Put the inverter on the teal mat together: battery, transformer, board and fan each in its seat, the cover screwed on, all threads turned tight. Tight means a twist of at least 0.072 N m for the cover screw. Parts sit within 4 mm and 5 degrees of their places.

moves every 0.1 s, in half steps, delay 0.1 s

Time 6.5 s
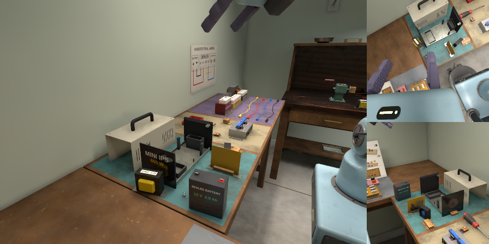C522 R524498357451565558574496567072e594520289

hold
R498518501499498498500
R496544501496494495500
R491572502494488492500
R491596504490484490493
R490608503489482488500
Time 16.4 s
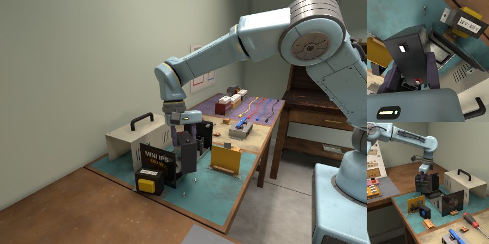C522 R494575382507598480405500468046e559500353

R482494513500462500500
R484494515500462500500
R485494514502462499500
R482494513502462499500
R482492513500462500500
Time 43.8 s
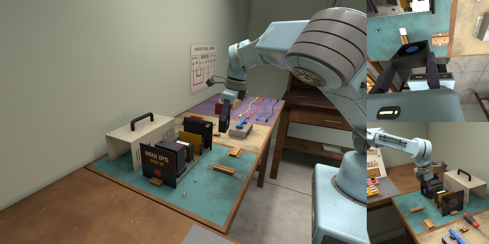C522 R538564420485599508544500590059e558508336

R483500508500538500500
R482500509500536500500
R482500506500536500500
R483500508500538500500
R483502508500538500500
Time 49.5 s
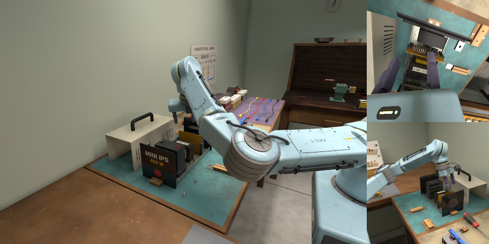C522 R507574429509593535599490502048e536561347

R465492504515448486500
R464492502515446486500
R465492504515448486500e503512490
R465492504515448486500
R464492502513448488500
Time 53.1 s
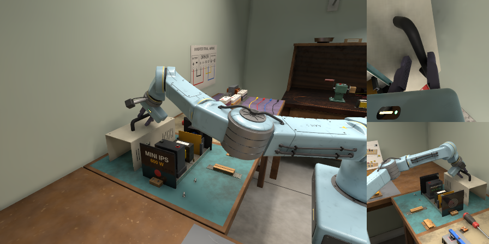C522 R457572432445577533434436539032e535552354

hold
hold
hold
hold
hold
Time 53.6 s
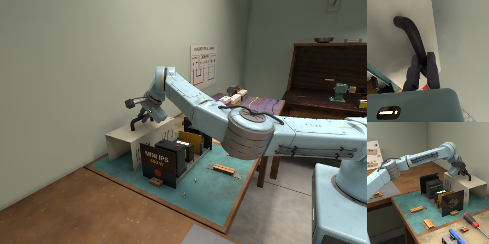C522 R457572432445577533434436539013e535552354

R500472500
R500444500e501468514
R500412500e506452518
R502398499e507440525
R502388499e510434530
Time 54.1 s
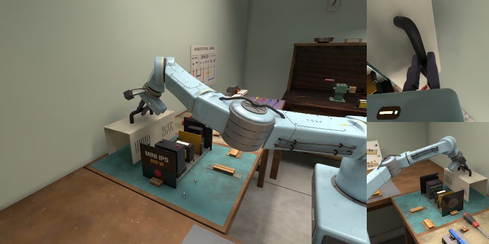C522 R457562432446577533434437540013e536546357

R506392498e513438528
R523402487e517444502
R546420475
R568450461
R584482451
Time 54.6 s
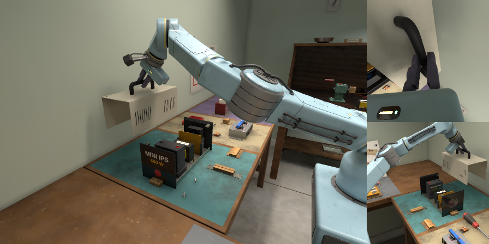C522 R462536429445577533434436539013e540530359

R592498445e531486399
R593498447
R591502448
R582506453
R559520465
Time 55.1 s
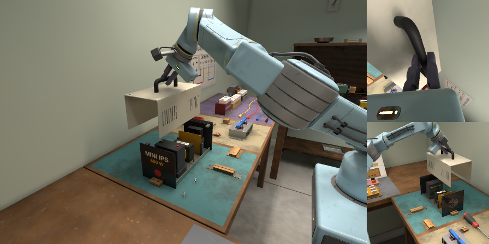C522 R485533416445577533434436539013e549525333

R529530483e509518468
R511524494
hold
hold
R500500500
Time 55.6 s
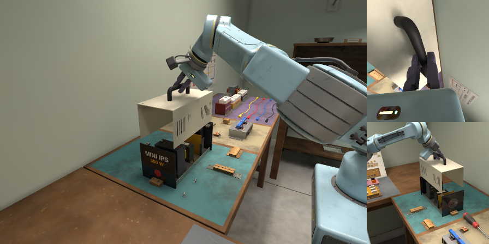C522 R494538411445577533434436539013e553526325

hold
R502506499
R502512499
R500516500
R500514500
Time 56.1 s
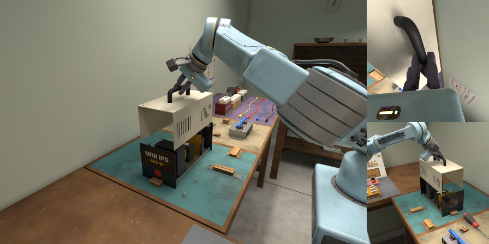C522 R494540411445577533434436539013e553527324

R503514500
R502516499
R502520499
R502526499
R502536499
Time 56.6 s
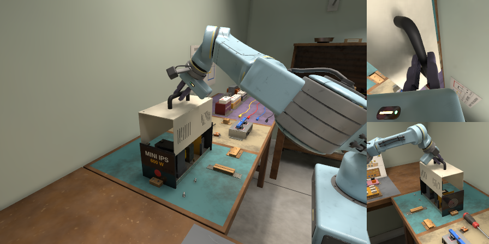C522 R494545411445577533434436539013e552530323

R502546499
R502550499e490542493
R500550500e490544493
R500550500
R502550499
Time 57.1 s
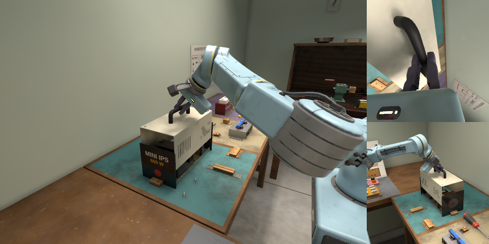C522 R494558411445577533434436539013e550540321

R502546499
R502538499
R502528499
R502520499
R502510499
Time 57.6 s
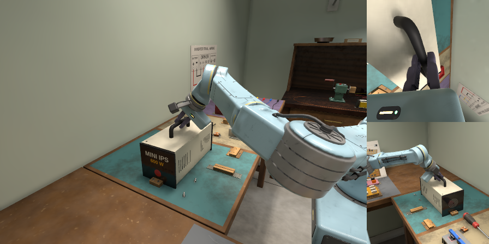C522 R494570412445577533434436539013e549547320

hold
hold
R500506500499502498512
hold
hold
hold
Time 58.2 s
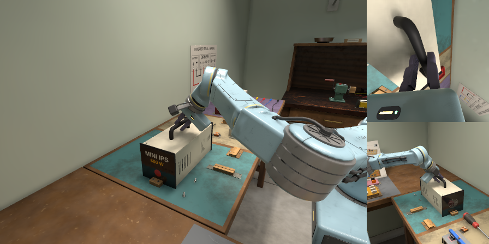C522 R494571411445577533434436539023e549548320

R500502500500500500500
R500498500
R506484495500498500500
R521466484500498497500
R527462462504496489500e526474468
R521470439512492476500e533486455
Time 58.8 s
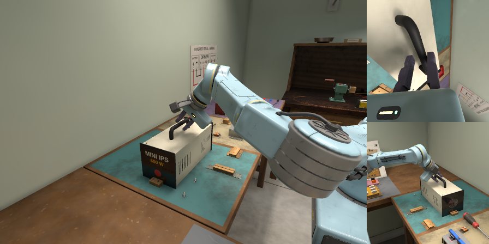C522 R496567410445577533433436538025e550545318

R511482419518488464500e538496448
R503492408522486456500
R497500400524484449493
R494500399527484447500
R495502401526484448500e529512465
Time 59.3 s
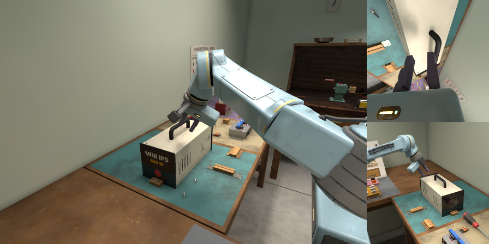C522 R498563388469585541412458520025e560543305

R495504401526484448500e522514473
R494524416522486456500
R494558436516488465500
R497586460509492478500
R499600483
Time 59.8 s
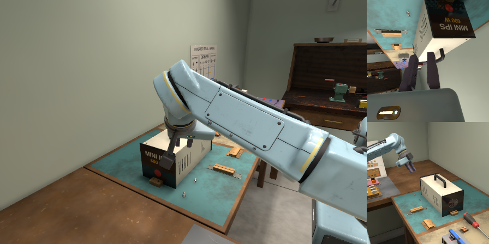C522 R497568365498582557400496502018e566549297

R500604497500500497500e503580490
R500602500
R500584500500500500500
R500564500
R499542498
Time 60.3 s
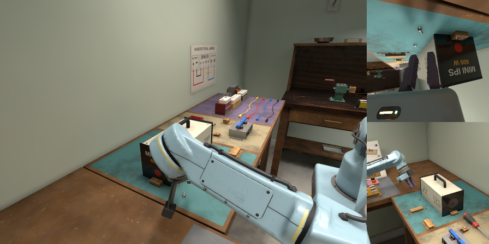C522 R497595363501581559400500501018e567568295

R500518500
hold
hold
hold
R501514504
R503528510
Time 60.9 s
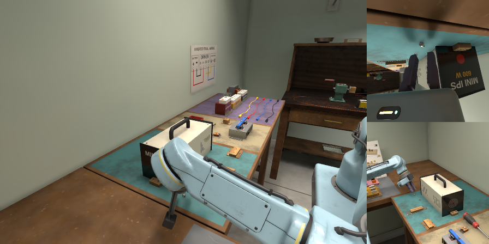C522 R497600363501581559400500501018e567572295

R504528509500498500500e500526503
R504520505
hold
hold
hold
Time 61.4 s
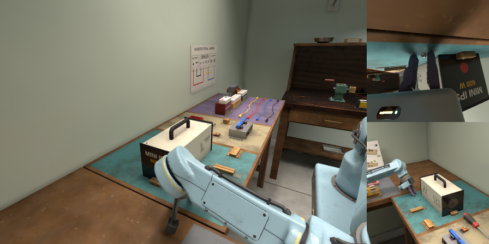C522 R498606365500581559400500500018e568576295

R502502499
R503502498500500500482
hold
hold
hold
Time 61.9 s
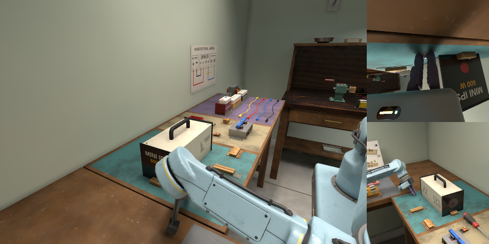C522 R498606364500581559400500500008e568576295

hold
hold
hold
hold
R500474500
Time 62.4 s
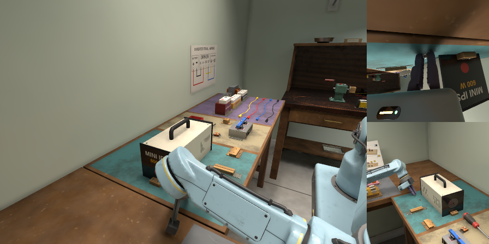C522 R498606364500581559400500500007e568576295

R500444500
R500416500
R498402501
R500394500e495430506
R502396506497502500500e496430511
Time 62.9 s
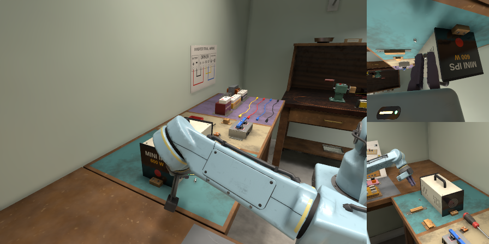C522 R498587364500581559400500500007e567563295

R509412526486504501500
R518432549471506505500
R526468571456508505500
R533490583446510508500
R535502592443510508500e465402589
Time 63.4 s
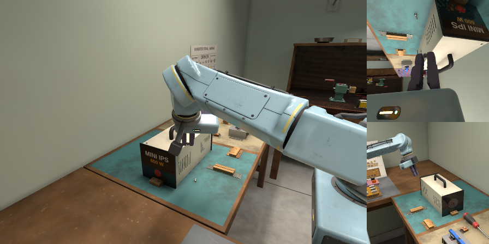C522 R503569376500593537400498506007e564539303

R533502590443510508500e462404609
R533500590440512508500e467406628
R535500589442512506500e473412643
R533498586445510507500e480428649
R530496583448510507500e484448648
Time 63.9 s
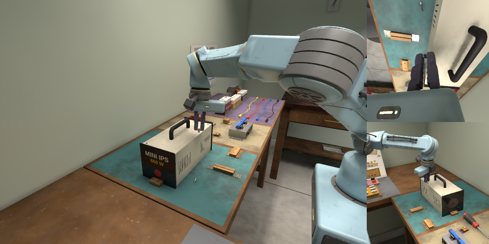C522 R512570400494598484402497518007e555514334

R530496583450510508500e491460650
R528496577452508506500e500470648
R527494572453508508500e510478646
R524496572455508507500e517488641
R521506557465506504500
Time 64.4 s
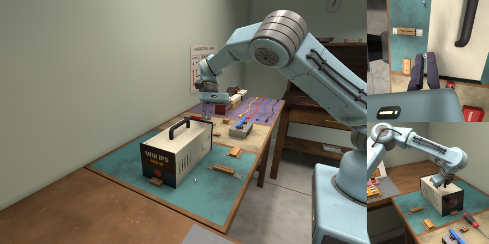C522 R520569422484580442404501527007e554503374

R512522536480504503500
R505528514491502502500
R502518503
R502506503
R501500502500500500500
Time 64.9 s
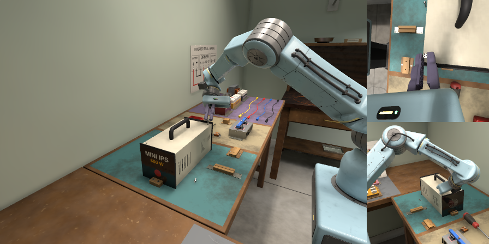C522 R522573428481571432404503529007e555505392

hold
hold
R499504498
R500508500
R500510500501498502500
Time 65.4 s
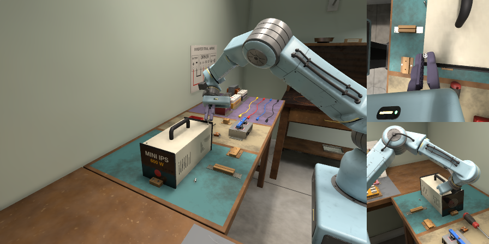C522 R522573428481571432404503529007e555505392

R500510500
R500510500500500500500
R500508500
R500504500
hold
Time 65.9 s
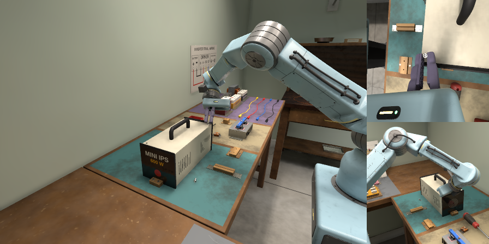C522 R522576429481571432404502529007e554507392

hold
R500500500500500500510
R500500500500500500507
R498500501
R496500501
R497492500503496500500
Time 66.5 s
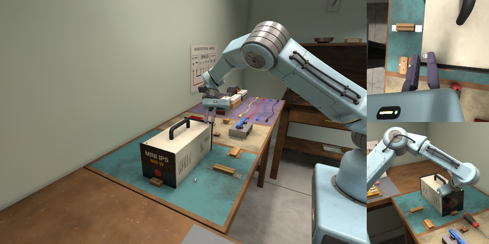C522 R522576429481571432404502529015e554507392

R500484497510492500500
R500488497523484500500
R500500497534478502500e490498444
R501504494541472501500
R502502493548466501500
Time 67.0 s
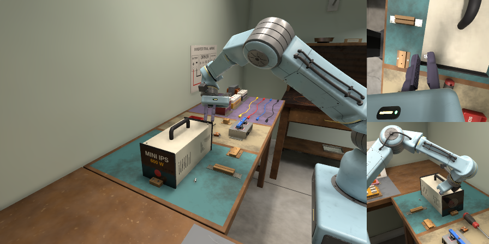C522 R522574428488581442402498518015e554505385

R501500494551464501500
R499500496548466501500
R500502497547468499500e496512412
R500500497546470500497
R499502498534476502500
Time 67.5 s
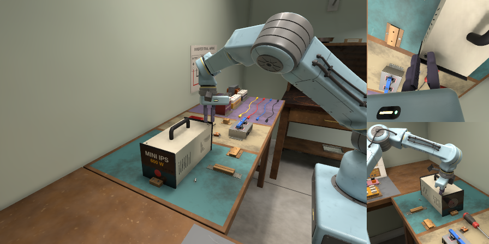C522 R522574427500598481401497484015e552506363

R500504500523486500500
R500504500513492500500
hold
hold
hold
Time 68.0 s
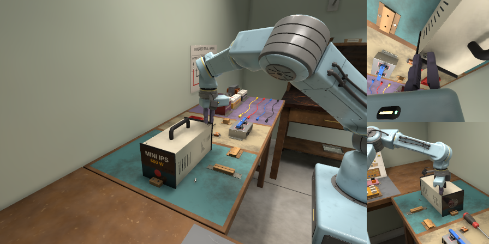C522 R522575427500600500404500471012e552508353

hold
hold
R500508500
R500512500500508500488
R500510503500550500500e479538489
R500504503500594500500e467562483
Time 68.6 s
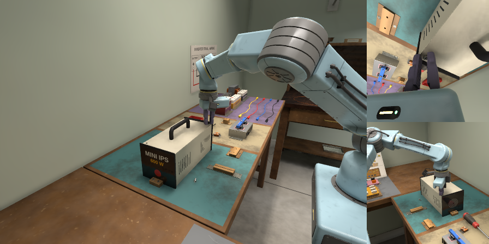C522 R522576427500600500402500478009e552509353

R498502504499616498500
R498502504500622500500e466572491
R499502506500620500500
R499502506500620500500e468574501
R500502507500618500500
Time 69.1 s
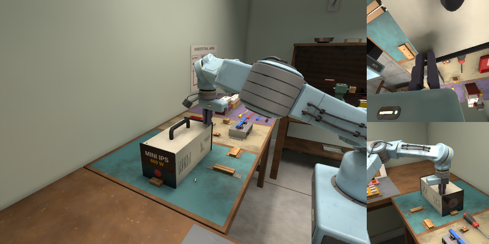C522 R521576428500600500434500575007e543526350

R502502506500604500510
R500502503500522500505e494518505
R497504500500432500500
R498502497500388500500
R498502494500386500500e525436496
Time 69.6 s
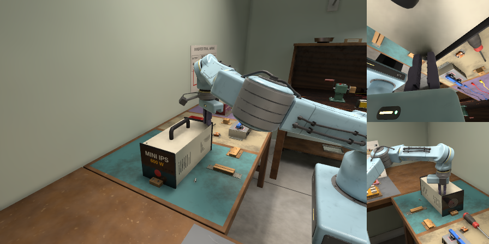C522 R521577429500600500449500586012e540534351

R503498490500424500500
R507500492500462500500
R511500502
R513500510
R505500516
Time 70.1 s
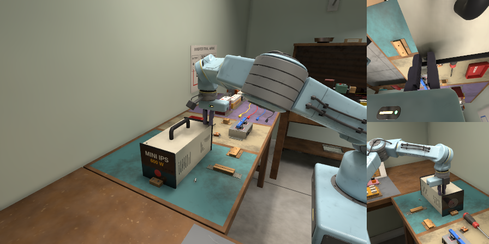C522 R522577428500600500414500551012e544523350

R492500516
R483500501
R488500487500500500500
R497500482
R509500486
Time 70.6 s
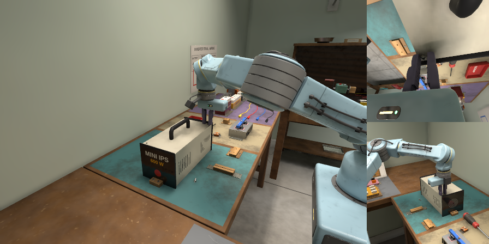C522 R521577429501600500414501551013e544523352

R516500501
R514500512
R505500516
R492500513e492512516
R483500501
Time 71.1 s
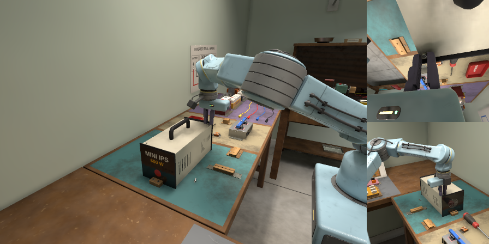C522 R522577430500600500414500551012e544522351

R486502488
R497502482
R509500486
R516500501
R514500512
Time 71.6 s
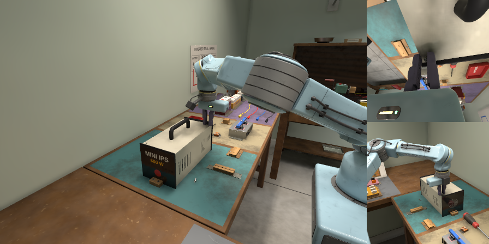C522 R521577428500600500414500551012e544524350

R505500516
R491500514
R483500501
R488500487
R497500482
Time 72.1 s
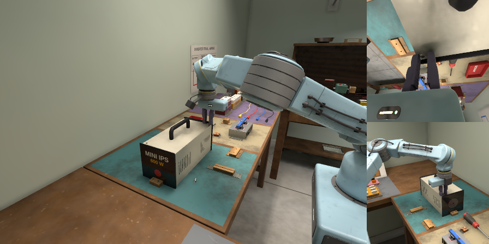C522 R521577430501600500414501551014e544523352

R509500486
R514500499
R514500512
R505500516
R491500514
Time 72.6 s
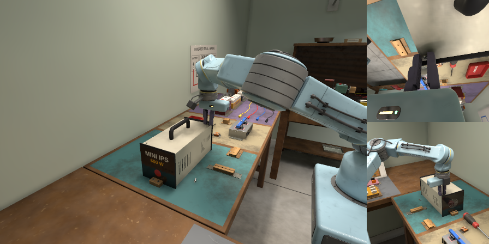C522 R522577429500600500414500551012e545523351

R483500501e492512503
R486502488
R497502482
R509502486
R516500501
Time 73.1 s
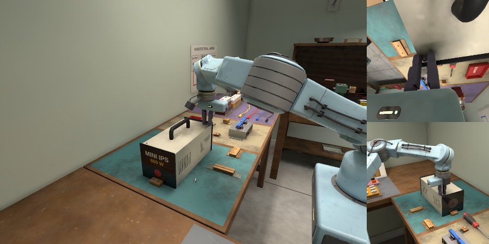C522 R521577428501600500414500551012e544524350

R513498510
R505500516
R491500514
R483500501
R488500487
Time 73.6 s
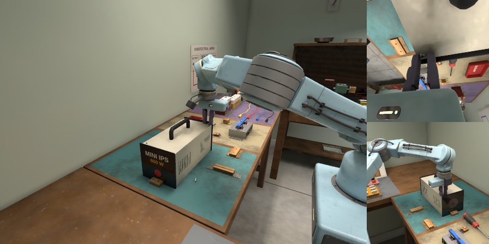C522 R521577430500600500414500552014e544523352

R497500482
R509500486
R514500499
R513500510
R505500516
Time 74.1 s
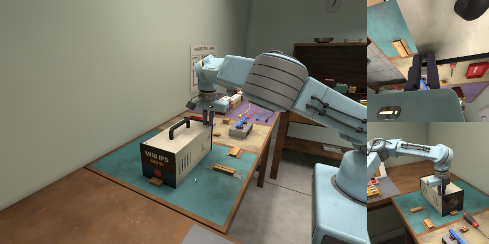C522 R522577428500600500414500551012e545523350

R491500514
R483500501
R486502488e497512492
R492502486500506500500
R501500492500512500500
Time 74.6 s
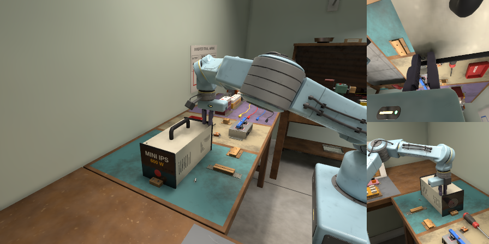C522 R521577429501600500415501552013e544524352

R505500496501510502500
R502500499
hold
hold
R505500496500494500500
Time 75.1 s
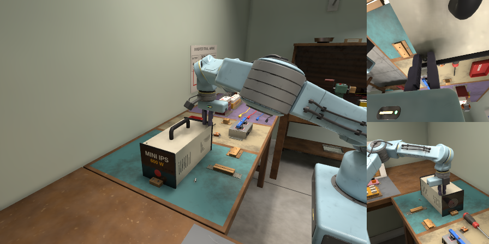C522 R521577428500600500418500557012e544525350

R508498494500488500500
R510498503500490500500
R513498510
R505498516499500498500
R492498513
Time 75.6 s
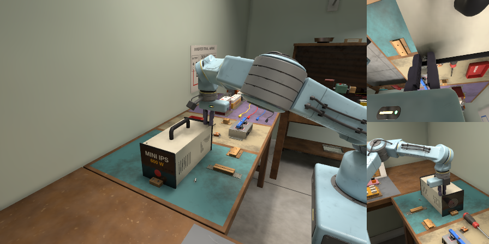C522 R522577429500600500414500551012e544523350

R483500501
R486502488
R497502482
R509502486
R514500499
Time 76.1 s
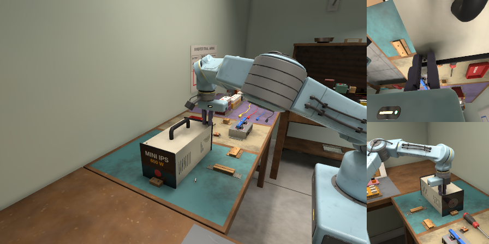C522 R521577428501600500414501551012e544523351

R514500512
R505500516
R491500514e492510516
R483500501e494512505
R488500487
